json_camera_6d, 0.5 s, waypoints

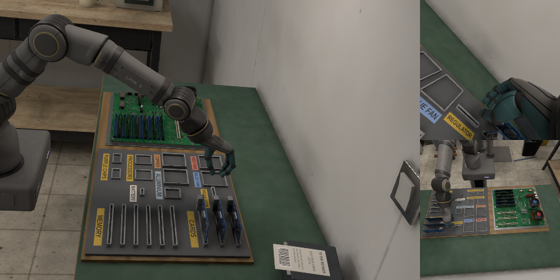R 19 79 1279, -8 88 47, 99 4 10, 10, tips 13 28 104, 20 51 105, 6 51 105. Base. Camera 798, 13 -86 -49
{"arm": {"position": [0.019, 0.079, 1.279], "rotation": [-0.066, -0.475, 0.877, 0.994, 0.041, 0.097], "gripper": 0.010, "thumb": [0.013, 0.028, 0.104], "index": [0.020, 0.051, 0.105], "middle": [0.006, 0.051, 0.105]}, "base": [0.000, 0.000, 0.000]}

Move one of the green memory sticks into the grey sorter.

{"arm": {"position": [-0.079, -0.022, 1.448], "rotation": [-0.099, -0.494, 0.864, 0.989, 0.048, 0.141], "gripper": 0.010, "thumb": [0.013, 0.028, 0.104], "index": [0.020, 0.051, 0.105], "middle": [0.006, 0.051, 0.105]}, "base": [0.000, 0.000, 0.000]}
